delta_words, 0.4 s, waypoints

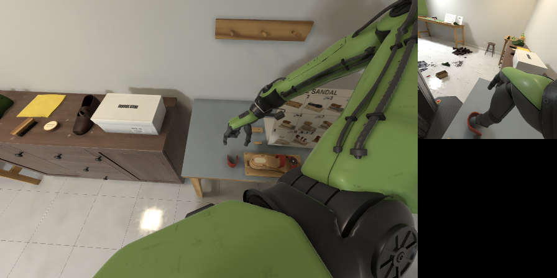R 110 493 290, -5 91 -40, -100 -4 4, 47, tips 15 5 124, 15 89 125, 6 43 74, -10 40 66. Base. Head -22 58. Camera 661, 0 85 53, 100 0 0

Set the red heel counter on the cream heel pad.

R left 2 down 93 tipaway 0 open 1t499501500i500500500m500500500r500501499
